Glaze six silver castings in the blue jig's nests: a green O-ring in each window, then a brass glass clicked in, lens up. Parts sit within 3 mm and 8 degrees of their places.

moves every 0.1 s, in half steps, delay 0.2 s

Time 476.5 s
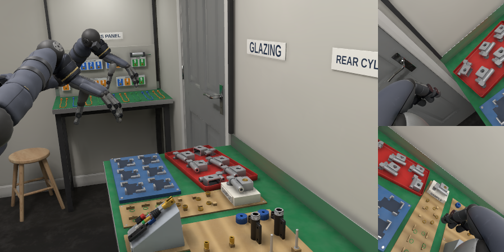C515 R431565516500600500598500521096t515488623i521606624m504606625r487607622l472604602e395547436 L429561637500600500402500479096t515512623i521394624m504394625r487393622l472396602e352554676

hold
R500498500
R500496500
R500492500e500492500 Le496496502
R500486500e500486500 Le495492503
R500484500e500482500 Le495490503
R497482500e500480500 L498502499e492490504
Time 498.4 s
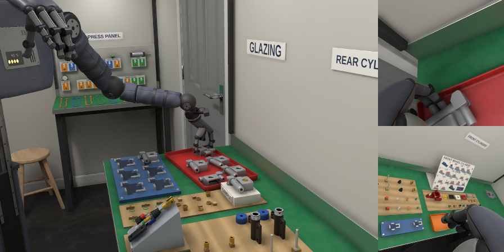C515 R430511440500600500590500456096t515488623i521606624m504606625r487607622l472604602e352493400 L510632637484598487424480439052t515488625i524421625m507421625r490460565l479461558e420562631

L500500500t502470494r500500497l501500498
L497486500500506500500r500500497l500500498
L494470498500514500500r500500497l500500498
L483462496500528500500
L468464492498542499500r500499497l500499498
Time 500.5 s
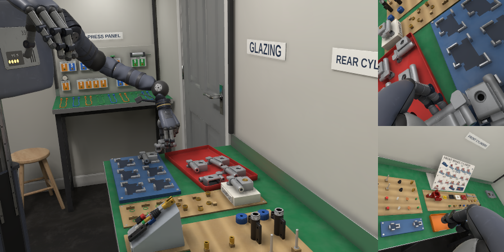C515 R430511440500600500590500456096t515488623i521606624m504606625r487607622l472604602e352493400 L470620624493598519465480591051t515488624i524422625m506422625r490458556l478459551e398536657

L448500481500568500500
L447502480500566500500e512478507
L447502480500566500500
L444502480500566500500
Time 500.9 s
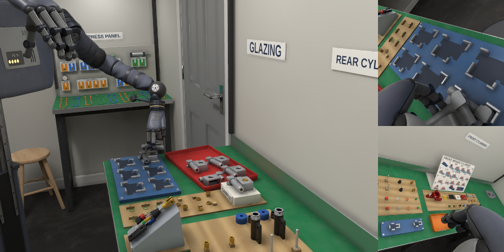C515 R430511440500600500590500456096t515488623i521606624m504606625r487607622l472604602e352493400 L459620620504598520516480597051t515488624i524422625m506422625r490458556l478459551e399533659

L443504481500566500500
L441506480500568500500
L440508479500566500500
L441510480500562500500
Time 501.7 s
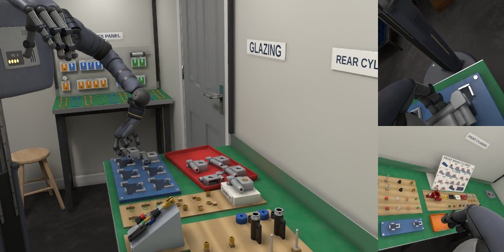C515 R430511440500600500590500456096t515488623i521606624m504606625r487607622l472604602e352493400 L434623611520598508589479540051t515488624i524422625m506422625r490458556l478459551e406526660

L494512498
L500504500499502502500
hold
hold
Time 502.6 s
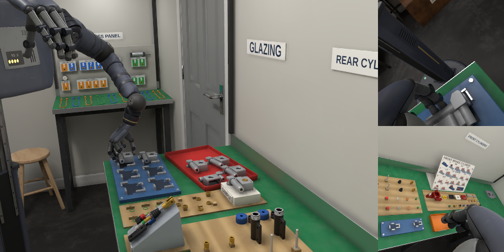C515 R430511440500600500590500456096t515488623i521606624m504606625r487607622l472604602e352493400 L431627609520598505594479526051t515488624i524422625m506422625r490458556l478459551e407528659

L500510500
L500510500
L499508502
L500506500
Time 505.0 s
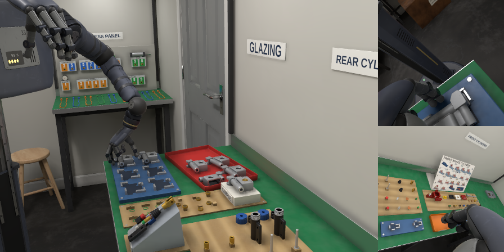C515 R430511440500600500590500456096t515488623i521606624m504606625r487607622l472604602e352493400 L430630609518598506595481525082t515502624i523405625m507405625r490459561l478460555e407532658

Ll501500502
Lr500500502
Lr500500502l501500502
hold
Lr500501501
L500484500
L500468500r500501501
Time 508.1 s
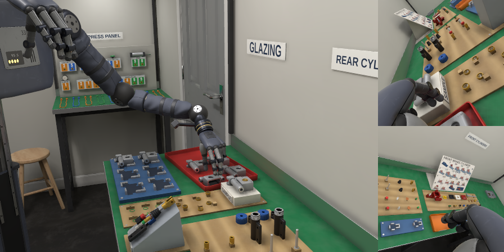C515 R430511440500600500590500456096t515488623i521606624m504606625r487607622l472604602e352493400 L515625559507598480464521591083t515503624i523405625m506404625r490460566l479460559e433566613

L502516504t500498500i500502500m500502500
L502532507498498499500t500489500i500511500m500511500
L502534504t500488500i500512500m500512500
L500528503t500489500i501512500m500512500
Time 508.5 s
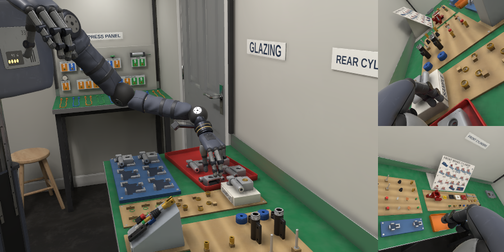C515 R430511440500600500590500456096t515488623i521606624m504606625r487607622l472604602e352493400 L515628560508598481463521591081t515501625i523406625m506405625r490460566l479460559e433566613

L500516500t500490500i501512500m500512500
Lt500490500i500511500m500512500
Lt500502500i500499500m500502500
L499502502t501490499i499503499m500503498r500500499l500500499
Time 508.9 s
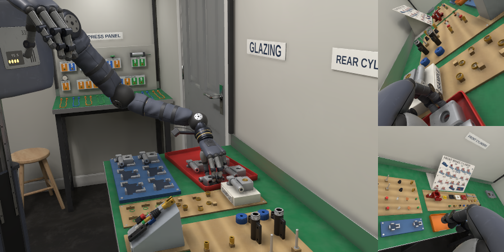C515 R430511440500600500590500456096t515488623i521606624m504606625r487607622l472604602e352493400 L516633560508598480463522590053t515489625i524421626m506421626r490460566l479460559e433567610

Lt501478497i499508498m500507497r500500497l500500497
Lt502470494i499514497m500513496
Li499514498r500500497
Lt502470494i499516498m500515497r500500497l501499498
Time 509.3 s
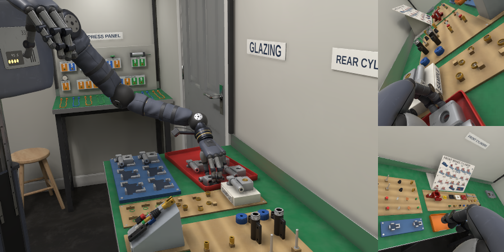C515 R430511440500600500590500456096t515488623i521606624m504606625r487607622l472604602e352493400 L515633560508598480463521590051t515488624i524422625m506421625r490460564l478460557e433567610

L500496500l501499498
L497482500503496500500r500500497l501499498
L489468501506490502500
L465462505512480507500r500499497l500500498
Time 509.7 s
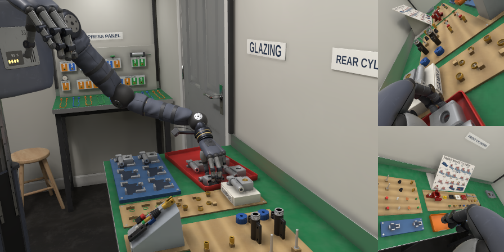C515 R430511440500600500590500456096t515488623i521606624m504606625r487607622l472604602e352493400 L515632560508598481462521590050t515488625i524423625m507422625r490460561l479460555e433567610

L438464509518468510500e444498562
L416472511520456514500r500499498l500500498e423510550
L403478514522446518500e413518530
L400484518517438517500e405524512
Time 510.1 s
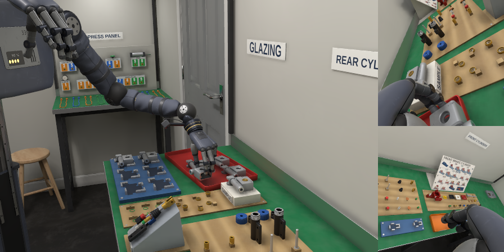C515 R430511440500600500590500456096t515488623i521606624m504606625r487607622l472604602e352493400 L505625562505600493445508583050t515488625i524423625m507422625r490459558l478459553e425567621

L400490524511436515500t503469493r500499499l500499499e394528496
L399494528504436508500e376528484
L395498530500436500500
L389502531498436490500r500499499
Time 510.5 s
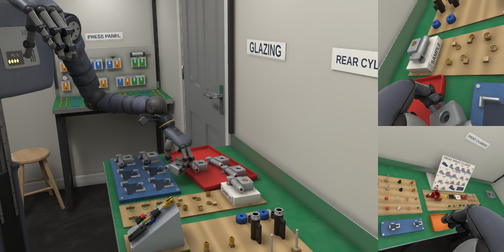C515 R430511440500600500590500456096t515488623i521606624m504606625r487607622l472604602e352493400 L483622567494600504414493550050t515488624i524423625m507422625r490458557l478459551e403572624

L385502533498438483500e318490444
L388506532499444479500e331464454
L396510526499450476500e354448460
L409512519502460478500e384446462
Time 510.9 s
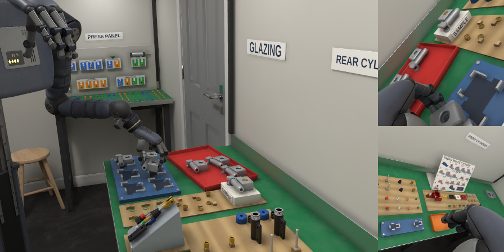C515 R430511440500600500590500456096t515488623i521606624m504606625r487607622l472604602e352493400 L459622575503600500400503505050t516487624i524422625m507422625r490458556l478458551e367573616

L430514515504468483500e417454463
L456518510503478487500e450472469
L475520505502488491500e475488480
L489514501
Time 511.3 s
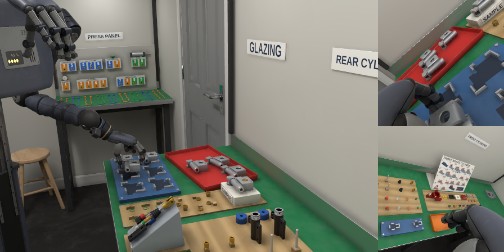C515 R430511440500600500590500456096t515488623i521606624m504606625r487607622l472604602e352492400 L443624578517598504404517479050t516487624i524422625m507422625r490457556l478458551e341562608

hold
hold
hold
L500500503
L500500503502498501500e506502508
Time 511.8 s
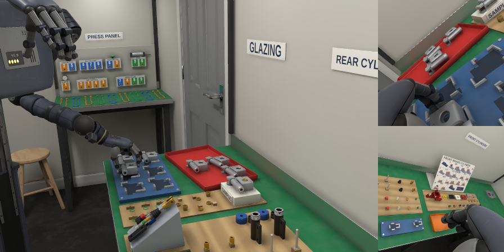C515 R430511440500600500590500456096t515488623i521606624m504606625r487607622l472604602e352493400 L439627579520598506406521474050t516487624i524422625m507422625r490457556l478458551e337560605

L500504503e511504512
L502508501e511504515
L500510500e513504516
L500510500e513504516
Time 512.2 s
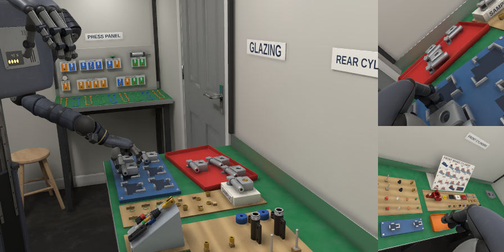C515 R430511440500600500590500456096t515488623i521606624m504606625r487607622l472604602e352493400 L439628580520598507406521473050t516487624i524422625m507422625r490457556l478458551e339560606

L500510500e513504516
L500508500e513502516
L499506502e510500513
Le505500507
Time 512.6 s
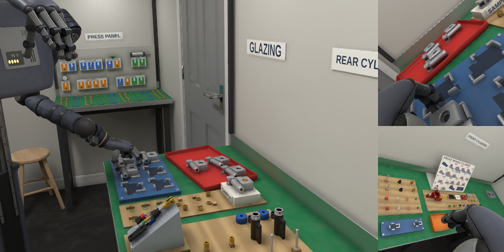C515 R430511440500600500590500456096t515488623i521606624m504606625r487607622l472604602e352493400 L439630579520598506406521473050t516487624i524422626m507422625r490457556l478458551e341561610

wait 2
Lt501483498i499509499m499508498
Lt500498500i500501500m500501500
Lt500501500i500499500m500499500
Lt500502500i500498500m500498500
Lt500503500i500497500m500497500
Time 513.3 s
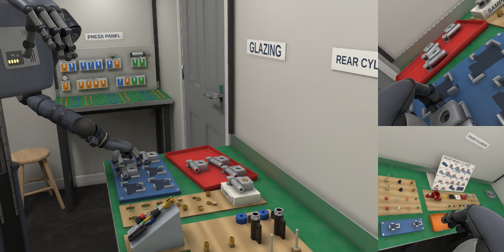C515 R430511440500600500590500456096t515488623i521606624m504606625r487607622l472604602e352493400 L439630579520598506406521474051t516488624i525422626m506422625r490457556l478458551e342561612

L500502500t500506500i500493500m500493500r500501502l500501501
Lt499512500i499486500m500486500r500501504l500502504
Lt499511500i499487500m500487500l501503504
Lr500501506l501501505
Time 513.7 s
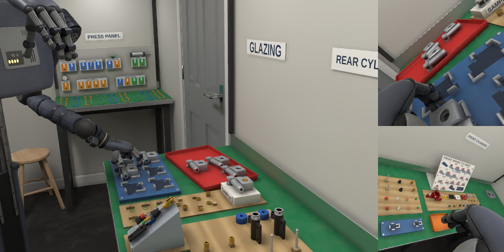C515 R430511440500600500590500456096t515488623i521606624m504606625r487607622l472604602e352493400 L439631580520598506406521474060t516492625i525417626m507417626r490458556l478458551e342561612

hold
Lr500501505l500500503
Lr500500502
Lr500500502l500500502
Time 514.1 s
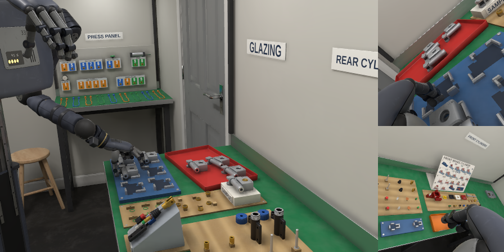C515 R430511440500600500590500456096t515488623i521606624m504606625r487607622l472604602e352493400 L439631580520598506406521473083t515502625i524405626m507404626r490459563l479461557e342561612

hold
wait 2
L500492500e504498508
L500472500t500501499e510494526
L509458502e526496544
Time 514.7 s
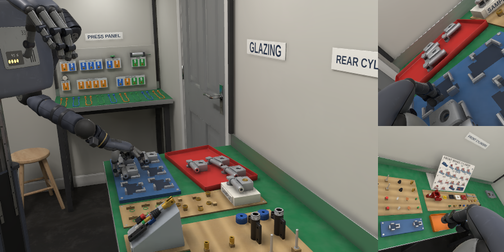C515 R430511440500600500590500456096t515488623i521606624m504606625r487607622l472604602e352493400 L439630580520598506406521473083t515502625i524404626m507404626r490460566l478461559e342561612

L526460506500498500500t500499500e547504554
L552468512e558516537
L583476519e562532512
L605482524e576540505
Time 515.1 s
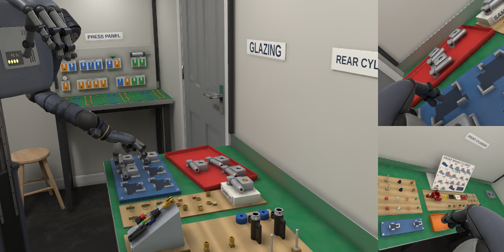C515 R430511440500600500590500456096t515488623i521606624m504606625r487607622l472604602e352493400 L442623580520598507406521473084t515503624i524404626m507404626r490460566l478461559e348561620

L612488524e592538508
L613494526500498500500e599530509
L613498526e599524506
L613502526e597520502
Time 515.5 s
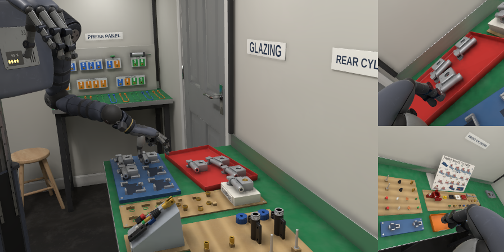C515 R430511440500600500590500456096t515488623i521606624m504606625r487607622l472604602e352493400 L466619586520598507406521472083t515502624i524404626m507404626r490460566l478461559e365569623

L612506527501498498500e595514498
L605510524e586508493
L590516520498498499500e573504490
L565520515
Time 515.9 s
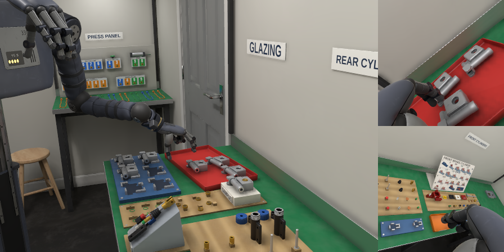C515 R430511440500600500590500456096t515488623i521606624m504606625r487607622l472604602e352493400 L491620592520598507407521471083t515502624i524404626m507404626r490460566l478461559e387573623

L536522509
L513520503
L503510500
hold
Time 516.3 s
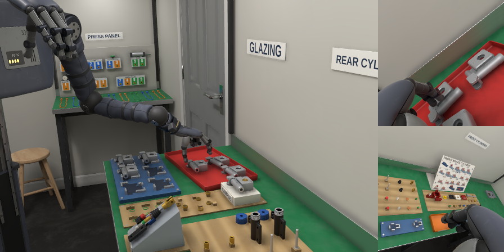C515 R430511440500600500590500456096t515488623i521606624m504606625r487607622l472604602e352493400 L504625594519598507407521470083t515502624i524404626m507404626r490460566l478461559e399574621

hold
hold
L498518499t500492500i500506500m500507500
L500532497t500488500i500511500m500511500
L500534497t500488500i500510500m500511500
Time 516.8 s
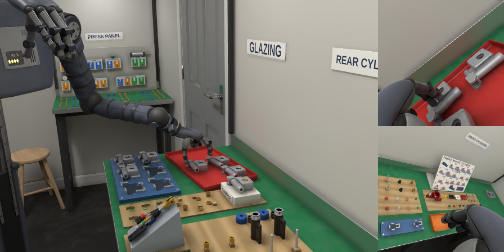C515 R430511440500600500590500456096t515488623i521606624m504606625r487607622l472604602e352493400 L504625594520598507407521470083t515502624i524404626m507404626r490460566l478461559e400574620

L500526500t500489500i500510500m500512500
L500516500t500490500i500511500m500512500
L500506500t500502500i500511500m500511500
Lt500496500i500500499m500502499
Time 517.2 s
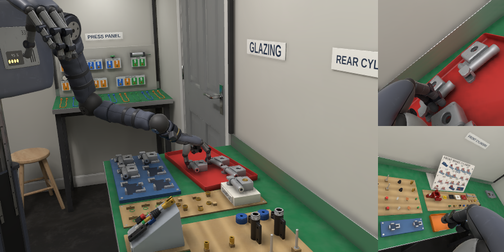C515 R430511440500600500590500456096t515488623i521606624m504606625r487607622l472604602e352493400 L504632594520598507407521470058t515489625i524416626m507417626r490460566l478461559e399576618

Lt501483498i499503499m499505498r500500498l501500498
Lt502470495i499506499m499508497r500500497
Lt502470494i499511499m499512497l501500497
L500498500t502470494i499515498m500517496r500500497
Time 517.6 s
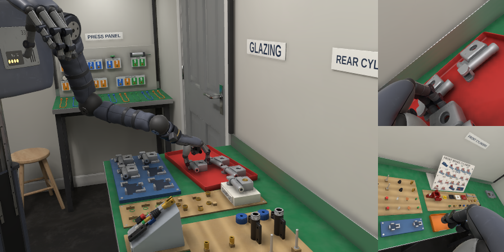C515 R430511440500600500590500456096t515488623i521606624m504606625r487607622l472604602e352493400 L504633594520598506407521470053t515488625i524420625m507421626r490460565l479461559e399576617

L497484500500502500500i499516498r500500497l500500498
L490468500t502471493l500500498
L462460492t502470493i499514498r499500497l500500498
L432460485500502500500e447490524
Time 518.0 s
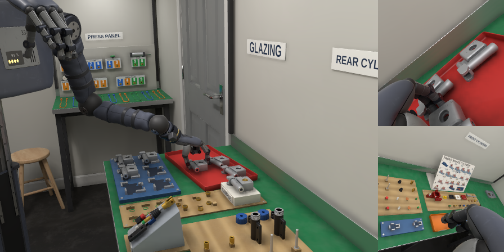C515 R430511440500600500590500456096t515488623i521606624m504606625r487607622l472604602e352493400 L504632594520598506407521471050t515486625i524421625m506421625r491460562l479461556e399575618

L410470483r500499497l500499498e430488523
L400482483500502500500e418488515
L399494482500502500500e414486507
L403502480500502500500r500499498l500499498
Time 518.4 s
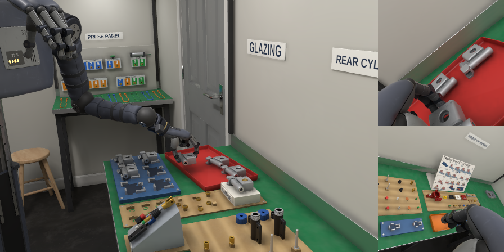C515 R430511440500600500590500456096t515488623i521606624m504606625r487607622l472604602e352493400 L493624592520598506406521472050t515486625i524421625m507421625r490460559l479460554e388573623

L416508483500502500500
L433512487500502500500
L458516491499502502500r499498499
L477518497
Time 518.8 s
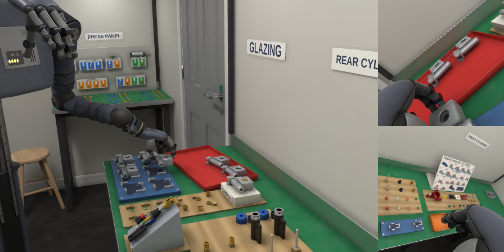C515 R430511440500600500590500456096t515488623i521606624m504606625r487607622l472604602e352493400 L469624587520598506406521473050t515486625i524421625m507421625r490458556l478459551e370570623

L491512498
hold
hold
hold
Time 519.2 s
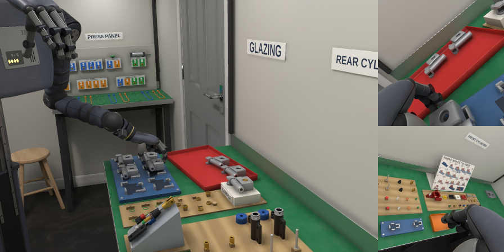C515 R430511440500600500590500456096t515488623i521606624m504606625r487607622l472604602e352493400 L463627586520598505406521474050t515486625i524421625m507421625r490457556l478459551e364569622

hold
L500500500
L498502499501502498500
L498504499
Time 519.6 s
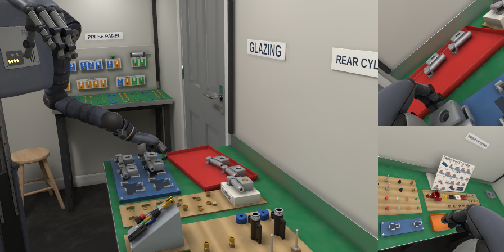C515 R430511440500600500590500456096t515488623i521606624m504606625r487607622l472604602e352493400 L463627586520598505406520474050t515486625i524421625m507421625r490457556l478459551e364569622

L500508500
L500510500
L500510500
L500510500
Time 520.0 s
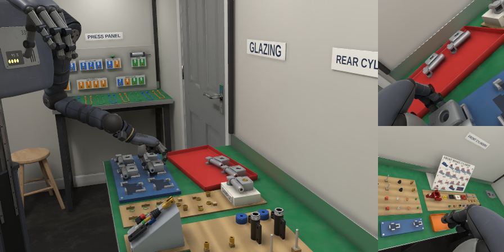C515 R430511440500600500590500456096t515488623i521606624m504606625r487607622l472604602e352493400 L463628586520598506406521475050t515486625i524421625m507421625r490457556l478459551e364569621

L500508500
hold
hold
Lt500485498i499507499m500508498
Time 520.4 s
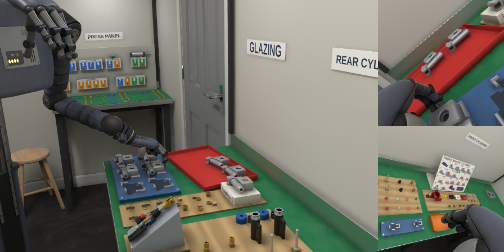C515 R430511440500600500590500456096t515488623i521606624m504606625r487607622l472604602e352493400 L463630586520598506406521475050t515486625i524421625m507421625r490457556l478459551e364569620

Lt500501500i500501500m500501500
L500502500t500502500i500499500m500499500
Lt500502500i500497500m500497500
Lt500503500i500496500m500496500
Lt500507500i500492500m500493500r500501502l500501501
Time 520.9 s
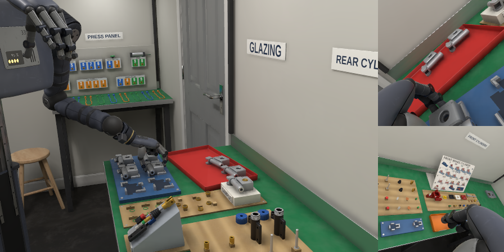C515 R430511440500600500590500456096t515488623i521606624m504606625r487607622l472604602e352493400 L463630586520598506406521475054t515489625i524420626m507420626r490457556l478459551e364569620

Lt500514500i500486500m500486500r501504503l501503503
Lt500511500i500489500r500501505l501502505
Lr500501504
Lr500499505
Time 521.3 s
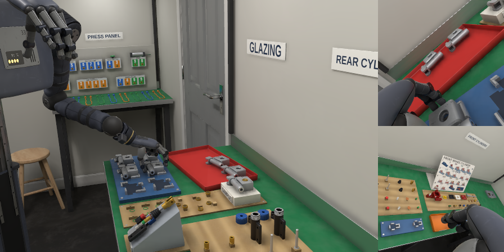C515 R430511440500600500590500456096t515488623i521606624m504606625r487607622l472604602e352493400 L463631586520598506406521475070t515496625i524410626m507411626r490458557l478460552e364569620

Lr500501505l500500502
hold
Lr500500502l500500502
Lr500500501
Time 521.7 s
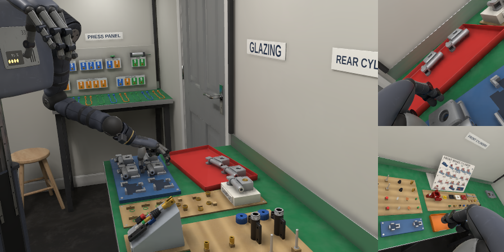C515 R430511440500600500590500456096t515488623i521606624m504606625r487607622l472604602e352493400 L463630586520598506406521475084t515503625i524405626m507404626r490459563l479461556e364569620

Ll501500502
hold
L500490500
L500470500e503494515
L510458503500498500500
L525460507499496502500
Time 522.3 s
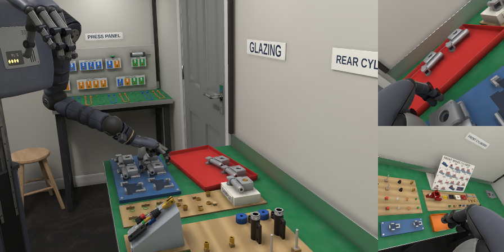C515 R430511440500600500590500456096t515488623i521606624m504606625r487607622l472604602e352493400 L463630586520598506406521475084t515503625i524405626m507404626r490460566l479461559e364569620

L553468515500494500500
L585478523500490500500
L604486528500486500500e590526491
L610490530500484500500e598522485
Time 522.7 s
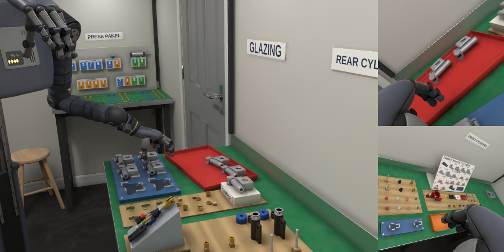C515 R430511440500600500590500456096t515488623i521606624m504606625r487607622l472604602e352493400 L469621587520598506406521472084t515503625i524405626m507404626r490460566l479461559e369570623

L611494532500484500500e597520476
L612498530500482500500e598516472
L610502530500482500500
L608506529500484500500
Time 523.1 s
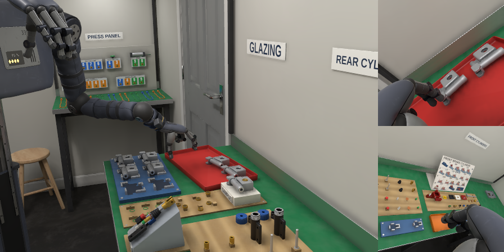C515 R430511440500600500590500456096t515488623i521606624m504606625r487607622l472604602e352493400 L493619594519598508410521461084t515503625i524405626m507404626r490460566l479461559e390575619

L601512526500486500500
L585518523501490498500
L559522517501492498500
L532524508
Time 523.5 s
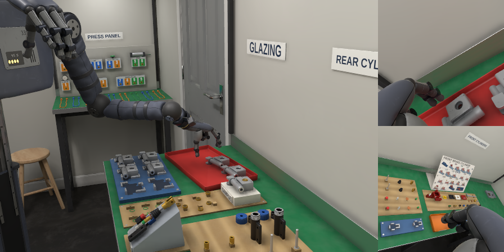C515 R430511440500600500590500456096t515488623i521606624m504606625r487607622l472604602e352493400 L517621601517598510416520450084t515503625i524405626m507404626r490460566l479461559e411576612

L512520502
hold
L500500500
hold
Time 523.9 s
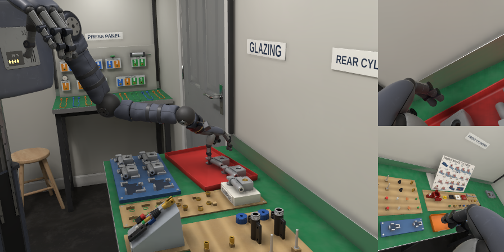C515 R430511440500600500590500456096t515488623i521606624m504606625r487607622l472604602e352493400 L525626603517598511417520447084t515503625i524405626m507404626r490460566l479461559e419575607

hold
L500516500500498500500t500492500i500507500m500508500
L498532499t500489500i500511500m500511500
L498534499t500489500i500511500m500511500
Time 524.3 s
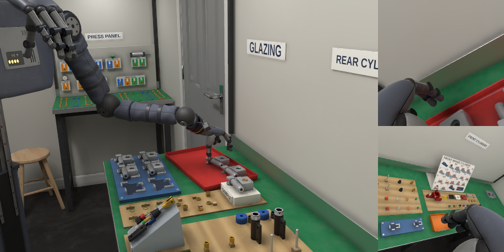C515 R430511440500600500590500456096t515488623i521606624m504606625r487607622l472604602e352493400 L526626603517598511418521447083t515503625i524405626m507404626r490460566l479461559e419575607

L500526500t500490500i500511500m500512500
L500516500t500490500i500511500m500512500
Lt500496500i500510500m500511500
Lt500495500i500501500m499501499
